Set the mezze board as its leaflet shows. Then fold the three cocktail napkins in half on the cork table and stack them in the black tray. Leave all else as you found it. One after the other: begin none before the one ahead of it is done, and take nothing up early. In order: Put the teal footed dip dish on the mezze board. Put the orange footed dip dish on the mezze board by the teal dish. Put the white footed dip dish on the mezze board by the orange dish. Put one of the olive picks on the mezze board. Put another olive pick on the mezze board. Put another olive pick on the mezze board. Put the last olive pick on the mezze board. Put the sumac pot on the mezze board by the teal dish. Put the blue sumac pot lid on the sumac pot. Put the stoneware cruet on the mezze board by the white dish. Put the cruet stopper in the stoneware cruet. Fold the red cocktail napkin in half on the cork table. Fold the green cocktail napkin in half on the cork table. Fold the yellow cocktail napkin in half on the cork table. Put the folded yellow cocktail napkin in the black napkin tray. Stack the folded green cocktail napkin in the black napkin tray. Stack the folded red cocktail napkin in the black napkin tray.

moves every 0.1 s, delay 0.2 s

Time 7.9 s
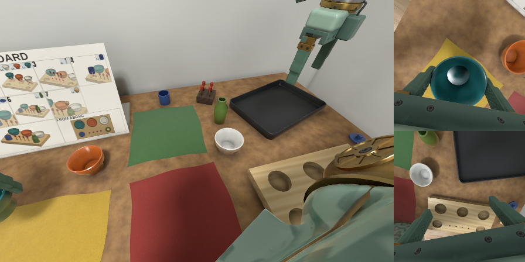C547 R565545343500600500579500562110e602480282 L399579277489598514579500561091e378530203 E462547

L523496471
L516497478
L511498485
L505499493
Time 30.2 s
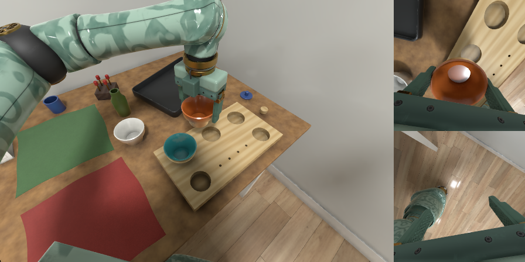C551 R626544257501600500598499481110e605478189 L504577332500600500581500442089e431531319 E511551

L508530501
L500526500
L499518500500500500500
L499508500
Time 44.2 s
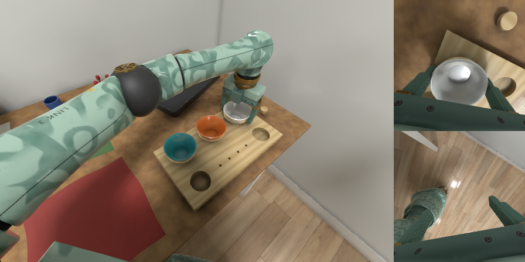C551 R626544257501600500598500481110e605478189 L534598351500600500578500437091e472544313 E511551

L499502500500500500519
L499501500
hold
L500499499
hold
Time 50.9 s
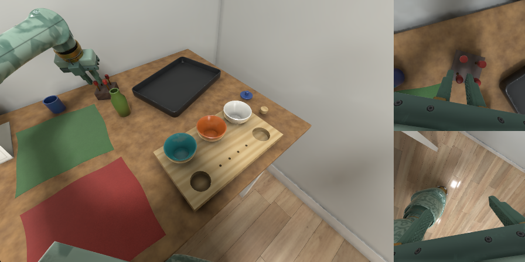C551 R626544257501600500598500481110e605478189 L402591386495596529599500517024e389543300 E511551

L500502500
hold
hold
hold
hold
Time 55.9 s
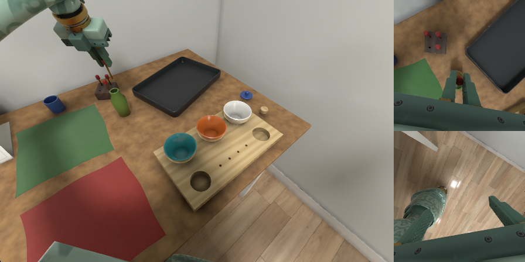C551 R626544257501600500598499481110e605478189 L430564371500596528600501496013e389534301 E511551

L542500478499509499500
L541500479499509500500
L541500479499509500500
L541501479499509500500
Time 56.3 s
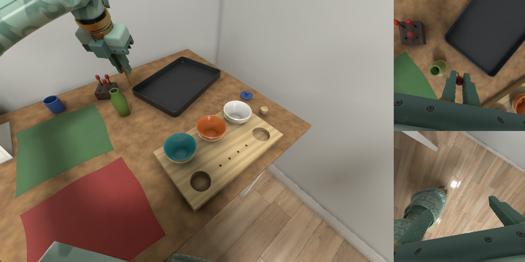C551 R626544257501600500598499481110e605478189 L448565363504596526599501483013e393533304 E511551

L541501478499510499500
L541500479498510499500
L541500479498510500500
L541501480499510500500
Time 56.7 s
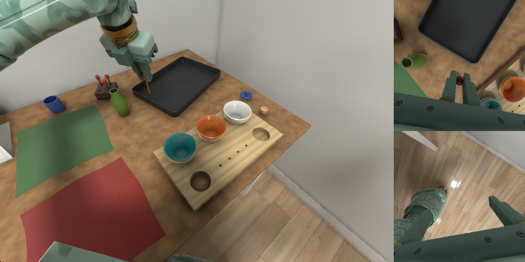C551 R626544257501600500598499481110e605478189 L465565354507597524595500469013e399532308 E511551

L541501480500509500500
L541501480500508500500
L541501480499508500500
L541502480499508500500
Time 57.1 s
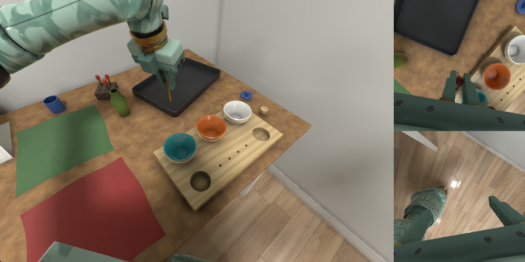C551 R626544257501600500598499481110e605478189 L483566346510597522590501457013e409531313 E511551

L541502480499508500500
L541501481500508500500e535502508
L542501481500508500500
L542502481499508499500
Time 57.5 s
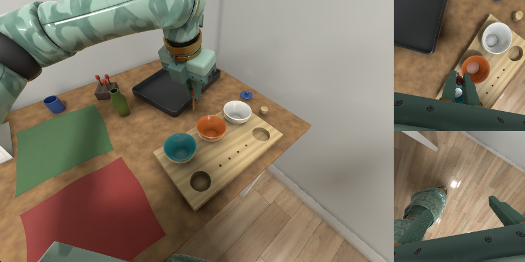C551 R626544257501600500598499481110e605478189 L500567338512597520585501447013e422529318 E511552

L542502481499509499500
L541502482500509500500
L541502481500508500500
L540505481500508500500e538506497
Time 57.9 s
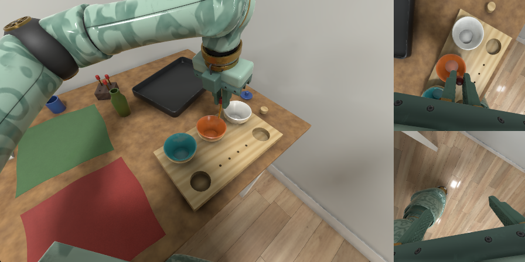C551 R626544257501600500598499481110e605478189 L518568330514598517577500437013e438529320 E511551

L538510482500509500500
L529519486500507499500
L517530492
L506533497
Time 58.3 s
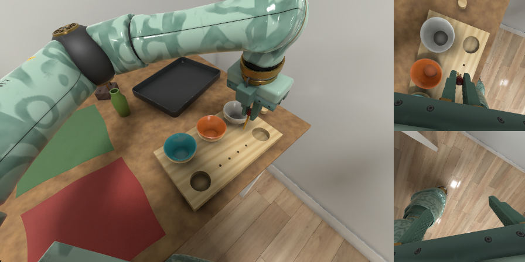C551 R626544257501600500598499481110e605478189 L533570324515598515570501429013e454531319 E511551

L501526499
L500515500500500500500
L500506500
hold
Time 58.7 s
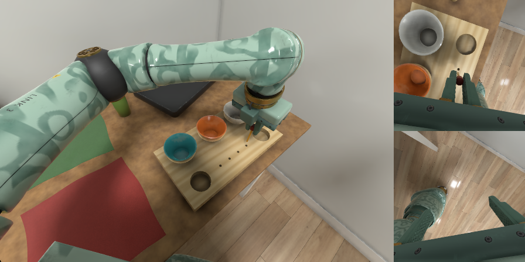C551 R626544257501600500598500481110e605478189 L537583322516598515568500427013e458540318 E511551

hold
L499500499
L500502499500500499500
L500503499501500498500
L500504500502500498500
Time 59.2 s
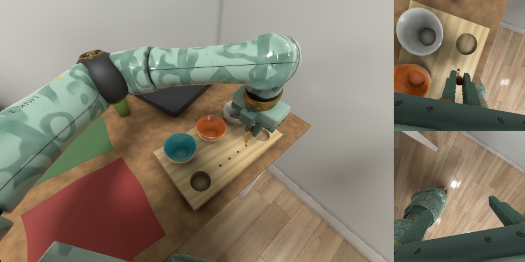C551 R626544257501600500598500481110e605478189 L537584322516598515568500427013e458541318 E511551

L500504499501500498500
hold
hold
L500500500
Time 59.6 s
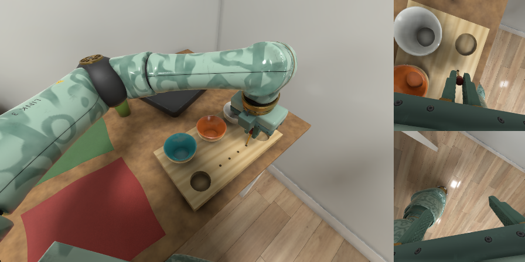C551 R626544257500600500598500481110e605478189 L538586322518597516568499427013e457543318 E511551

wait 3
L500501500
L500502500
L499503500
L499503499e499507500
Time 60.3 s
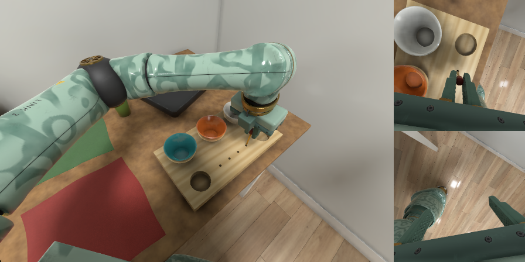C551 R626544257501600500598500481110e605478189 L538586322518597516568499427013e457544318 E511551

L500503499
L500502500
L500501500
hold
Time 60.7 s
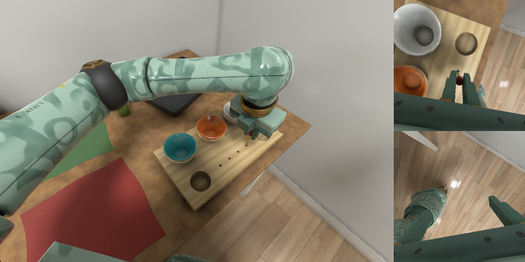C551 R626544257500600500598500481110e605478189 L538588322518597516568499427013e457545318 E511551

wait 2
L500500499
L500502499
L500504500
L499505500
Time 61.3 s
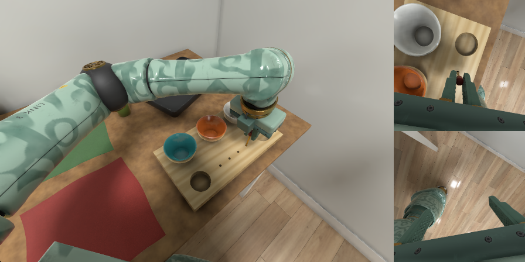C551 R626544257501600500598500481110e604478189 L538588322519597516568499427013e457546318 E511551

L499504500
L500504500
L500505499
L500505499
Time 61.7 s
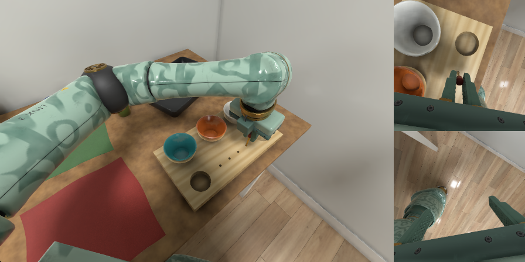C551 R626544257500600500598500481110e605478189 L538590322518597516568499427013e456547317 E511551

L499504499
L500503500
hold
hold
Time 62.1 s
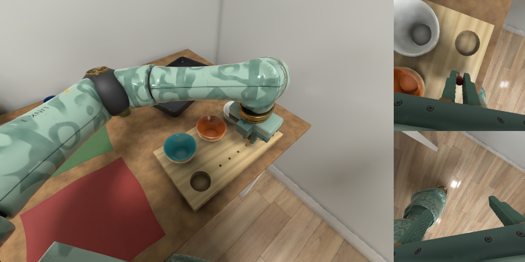C551 R626544257500600500598500481110e605478189 L538592322518597516568499427013e456548317 E511551

hold
hold
L500502500
L500503500
hold
L500504500
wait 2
L499502500500500500500
L499500500
hold
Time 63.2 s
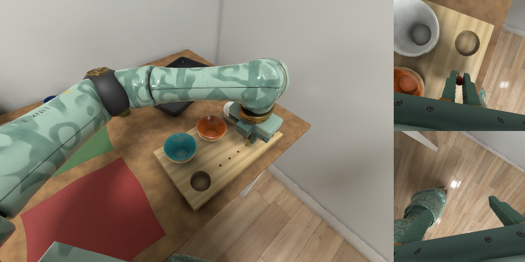C551 R626544257501600500598500481110e605478189 L538592322519597516568499427013e457549317 E511551

hold
L500500500500500500511
hold
hold
hold
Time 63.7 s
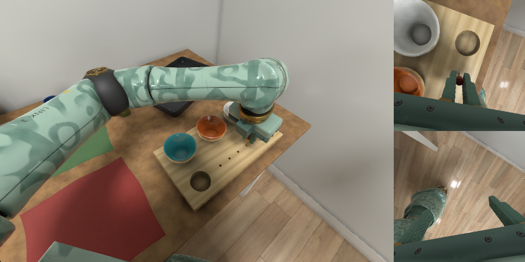C551 R626544257500600500598500481110e605478189 L538592322519597516568499427015e456549317 E511551

hold
hold
hold
hold
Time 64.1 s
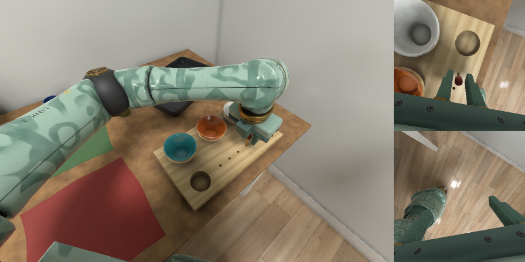C551 R626544257501600500598500481110e605478189 L538593322519597516568499427024e456549317 E511551

L500494499
L499486499
L499476499
L498468501
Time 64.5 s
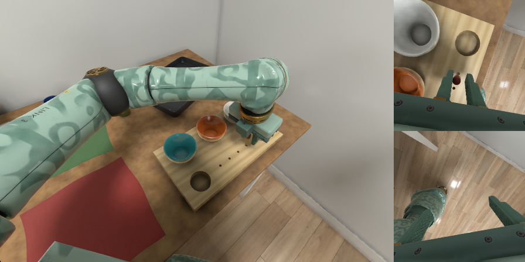C551 R626544257501600500598500481110e605478188 L538592322519597516568499427024e456548317 E511551

L492463504
L482465509500498500500
L471477514500494500500
L462489518500491501500e467494503
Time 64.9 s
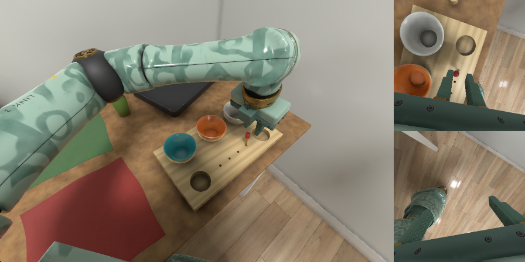C551 R626544257500600500598500481110e604478189 L536580322519597516568499427024e455539319 E511551

L458496520500490501500
L458498521500491501500
L458499521499491500500
L457499521499491500500
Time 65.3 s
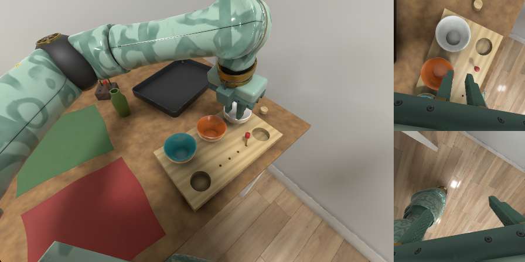C551 R626544257500600500598500481110e605479189 L522573330517597519576499435024e442535320 E511551

L457499520500491501500
L458498520500491501500
L458498520500491501500e468503493
L458499521500492501500
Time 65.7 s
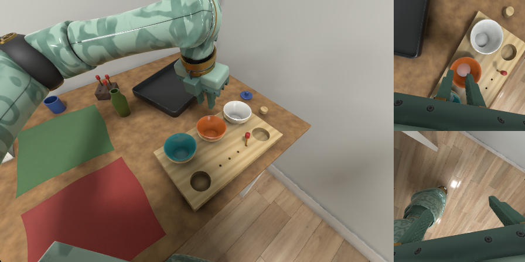C551 R626544257500600500598500481110e605479189 L504573338514597520584499445024e426535319 E511551

L458500521500492501500
L458498522500491500500
L458498521500491500500
L458499522501491501500
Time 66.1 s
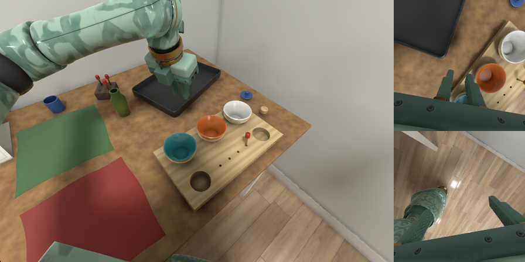C551 R626544257500600500598500481110e605478188 L486572347511597521590500456024e413535315 E511552

L458499522501490501500
L459499522501490500500
L459499522501490500500
L458500522501490500500
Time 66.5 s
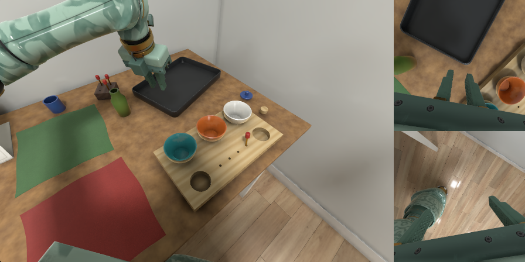C551 R626544257500600500598500481110e605478188 L469572356508597523595500468024e403535310 E511551

L458500523501490500500
L459500523501490500500
L459499523502490501500
L459499523502490501500
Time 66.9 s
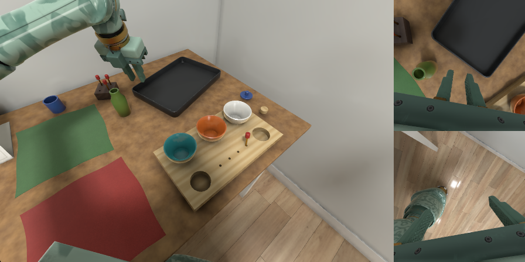C551 R626544257500600500598500481110e605478189 L451572365505597525598499482024e396536306 E511551

L459499523501490500500
L459500523501490500500
L459500523502490500500
L459500522502490501500
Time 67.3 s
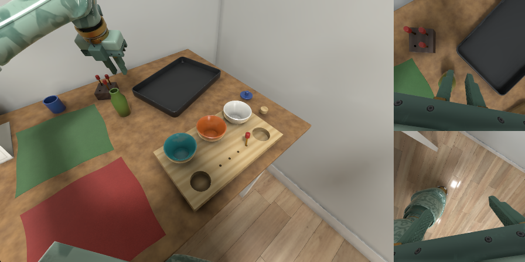C551 R626544257500600500598500481110e605478189 L434572375501596527600500497024e393536304 E511551

L461503521501490501500
L466509519501490500500
L478520513501494500500
L489528506
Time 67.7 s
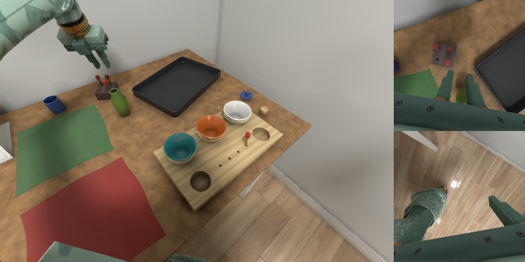C551 R626544257501600500598500481110e605478189 L418572383497596528600500510024e393537304 E511551

L496526502
L499517500
L501508499
hold
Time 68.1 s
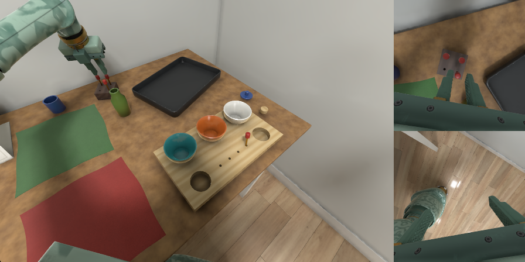C551 R626544257501600500598500481110e605478188 L410582388496596528599500517024e393541304 E511551

hold
hold
L500501500
L500503500
L500506500
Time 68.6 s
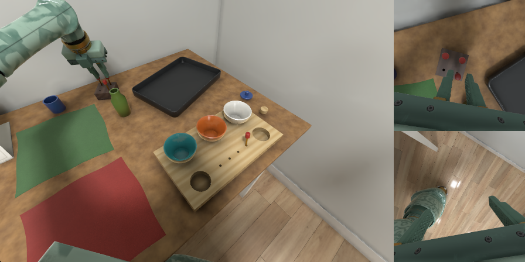C551 R626544257501600500598500481110e605478189 L410584388495596528599500517024e393542304 E511551

L499508500501499500500
L499510499
L499511499
L500511499
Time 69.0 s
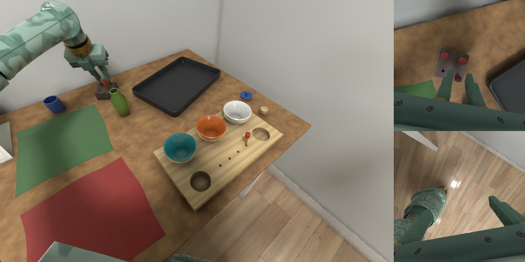C551 R626544257501600500598500481110e605478189 L410587388495596529598500517024e393543303 E511551

L501509500
L500507500
L500504500
L500502499
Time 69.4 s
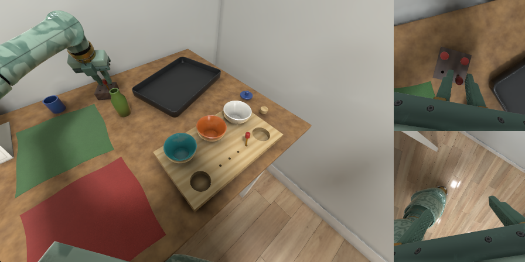C551 R626544257501600500598500481110e605478189 L410591388495596529598500517024e393545303 E511551

hold
hold
hold
L500499500500500500497
L500499500500500500497
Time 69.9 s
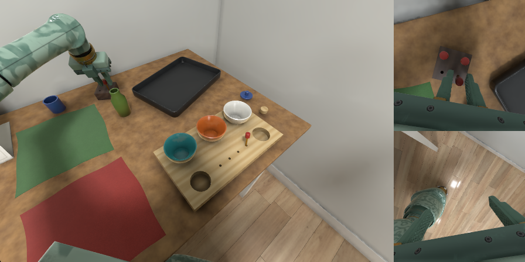C551 R626544257501600500598500481110e605478189 L410593388495596529598500517024e393545303 E511551

L500499500500500500497
hold
L500499499500500500497
hold
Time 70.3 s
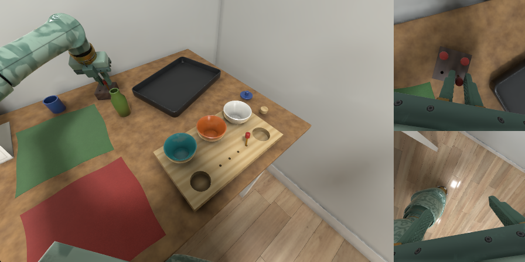C551 R626544257501600500598500481110e605478189 L410593388495596529598500517018e393545303 E511551

L499500499500500500497
L500500500
L500500500500500500497
hold
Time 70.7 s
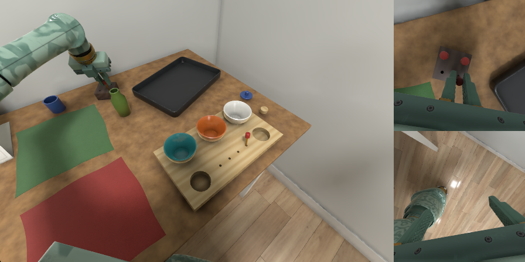C551 R626544257501600500598500481110e605478189 L410593388495596529598500517013e393545303 E511551

L500500500500500500497
L500500500500500500497
L500500500500500500497
L500500499500500500497
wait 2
L499497500
L499495500
L500492500
L500490500
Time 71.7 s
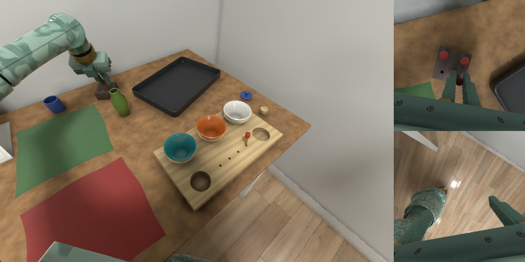C551 R626544257501600500598500481110e605478189 L410592388495596529598500517013e393545303 E511551

L500488500
L500489499
L500489499
L500489500
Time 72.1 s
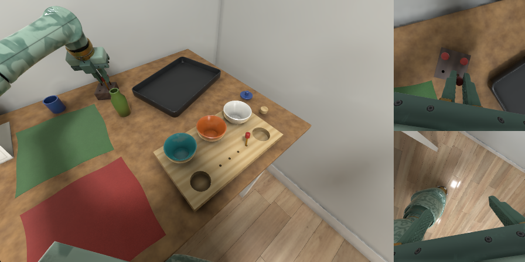C551 R626544257501600500598500481110e605478189 L410589388495596529598500517013e393544303 E511551

L500491500
L500492500
L500489499
L500483499
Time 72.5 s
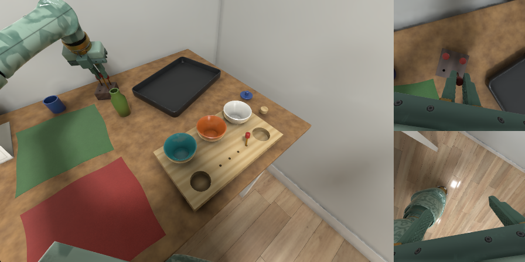C551 R626544257501600500598500481110e605478189 L410585388495596529598500517013e393542304 E511551

L500472499
L502463499
L510462494500501500500
L518468487500503500500
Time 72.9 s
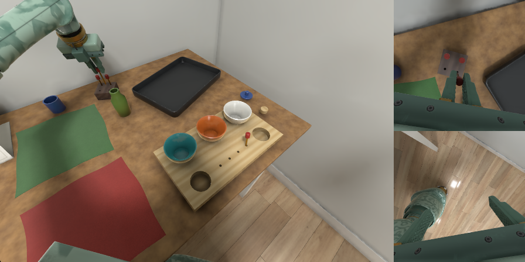C551 R626544257501600500598499481110e605478189 L410577388495596529598500517013e393539304 E511552

L527480481500507500500
L533491476499510500500
L537499474499511500500
L538501474499510500500
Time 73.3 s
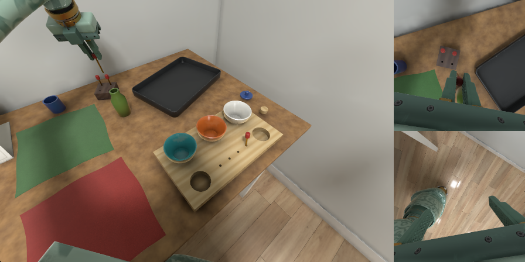C551 R626544257501600500598499481110e605478189 L415565384496596529599500514013e393534304 E511551

L539501473499510500500
L539501473498510500500
L539501473498510500500
L539501473499510500500
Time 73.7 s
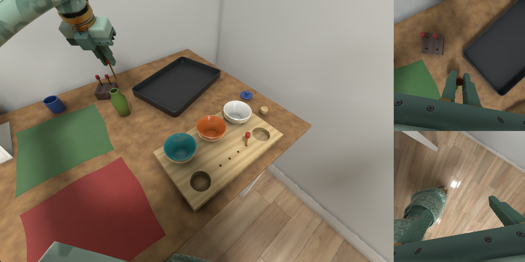C551 R626544257501600500598500481110e605478189 L433564373500596529600501498013e391534302 E511551

L539501473499510499500
L539501473499510499500
L539501474499510500500
L538501474499510500500
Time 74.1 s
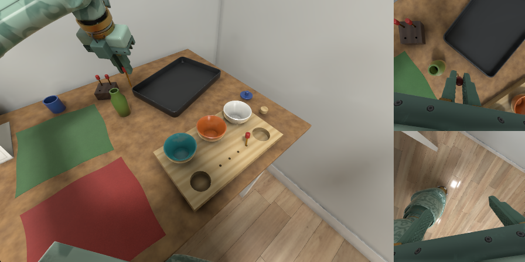C551 R626544257501600500598500481110e605478189 L449565362504596528599501484013e393534304 E511551

L539501474499510500500
L539501474499510500500
L539501475499510500500
L539502476499510499500
